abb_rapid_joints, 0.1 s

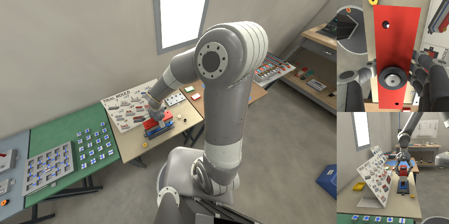R joints -24 24 25 127 -28 37 14, 351 302 139, 0 1 -100, 77 64 1, 52, tips 0 -38 175, 30 36 178, 0 36 178, -30 36 178. Torso joints 865. Base. Camera 8 169 859, 51 9 -85, 17 -99 0
MoveAbsJ [-23.5,24.1,24.9,127.3,-28.3,36.7,13.7], vmax, fine, tool0;
g_MoveTo 51.6;
Set_thumb [0.0,-38.5,175.4];
Set_index [30.3,36.5,178.2];
Set_middle [0.0,36.4,178.1];
Set_ring [-30.3,36.4,177.9];
Set_torso [865.4];
Set_base [0.0,0.0,0.0];

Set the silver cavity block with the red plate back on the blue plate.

MoveAbsJ [-23.3,23.7,25.1,127.4,-28.1,37.0,13.3], vmax, fine, tool0;
g_MoveTo 36.5;
Set_thumb [0.0,-4.9,163.6];
Set_index [30.3,16.8,173.2];
Set_middle [0.0,16.7,173.1];
Set_ring [-30.3,17.7,173.0];
